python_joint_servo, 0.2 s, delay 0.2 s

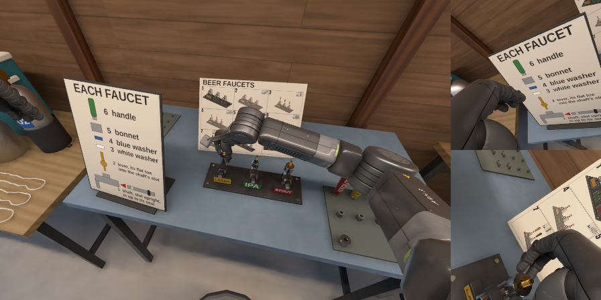R joints 64 32 -69 100 42 -74 48, 523 -83 130, -1 -1 -100, 96 27 -1, 28, tips 14 24 125, 24 67 125, 6 65 126, -10 43 56, -22 42 51. L joints 88 61 -36 127 86 -115 57, 342 271 423, 0 0 -100, -100 0 0, 96, tips 15 12 123, 21 -106 124, 4 -106 125, -13 -107 122, -28 -104 102. Torso joints 385. Base. Head -9 45. Camera 72 -11 619, 69 -11 -71, -16 -99 0
right.servo_j([1.110, 0.563, -1.209, 1.751, 0.735, -1.294, 0.838])
right.gripper.move(0.028)
right.move_thumb(0.014, 0.024, 0.125)
right.move_index(0.024, 0.067, 0.125)
right.move_middle(0.006, 0.065, 0.126)
right.move_ring(-0.010, 0.043, 0.056)
right.move_little(-0.022, 0.042, 0.051)
left.servo_j([1.537, 1.066, -0.633, 2.224, 1.507, -2.007, 0.997])
left.gripper.move(0.096)
left.move_thumb(0.015, 0.012, 0.123)
left.move_index(0.021, -0.106, 0.124)
left.move_middle(0.004, -0.106, 0.125)
left.move_ring(-0.013, -0.107, 0.122)
left.move_little(-0.028, -0.104, 0.102)
torso.move(0.385)
base.move(0.000, 0.000, 0.000)
head.move(-0.163, 0.794)

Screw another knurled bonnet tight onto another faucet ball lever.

right.servo_j([1.191, 0.608, -1.243, 1.523, 1.411, -1.034, -0.268])
right.gripper.move(0.030)
right.move_thumb(0.014, 0.023, 0.125)
right.move_index(0.024, 0.068, 0.126)
right.move_middle(0.006, 0.069, 0.126)
right.move_ring(-0.010, 0.040, 0.060)
right.move_little(-0.022, 0.042, 0.054)
left.servo_j([1.538, 1.066, -0.632, 2.222, 1.507, -2.007, 0.996])
